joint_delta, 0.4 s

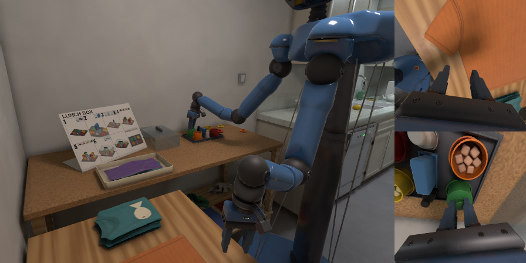R joints 34 30 83 0 -100 0, 550 -536 77, 18 -12 -98, 57 82 0, 19. L joints 46 15 102 5 -111 -128, 404 529 49, 12 1 -99, 99 10 12, 47. Torso joints 690. Base. Camera 516 1019 516, -1 -96 -29, -100 0 2

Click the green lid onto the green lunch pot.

R500503505500493500494 L500500500500501500500 B500500500
